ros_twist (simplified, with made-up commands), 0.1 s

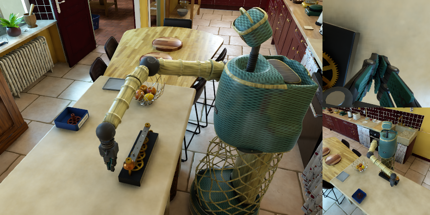R 801 263 61, 1 1 -100, 94 -34 1, 5. Base. Camera 615 1070 1037, -7 -79 -61, -100 9 0

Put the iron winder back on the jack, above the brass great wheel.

twist: {linear: {x: -0.050, y: 0.001, z: 0.208}, angular: {x: 0.01, y: 0.09, z: 0.00}}
gripper: {position: 0.000}
cmd_vel: {linear: {x: 0.000, y: 0.000}, angular: {z: 0.00}}
